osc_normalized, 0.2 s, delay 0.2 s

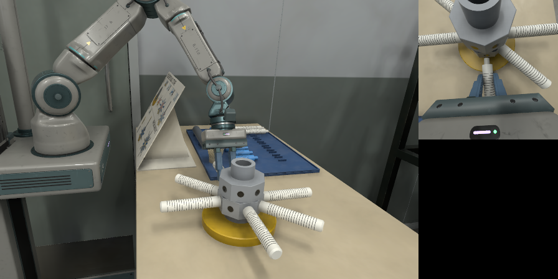R 492 -232 66, -1 -44 -90, -100 0 1, 23. Base. Camera 277 -849 391, 24 91 -33, 97 -24 4

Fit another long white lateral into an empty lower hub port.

[-0.004, -0.025, 0.000, 0.000, 0.000, 0.000, 1.00, 0.000, 0.000, 0.000]
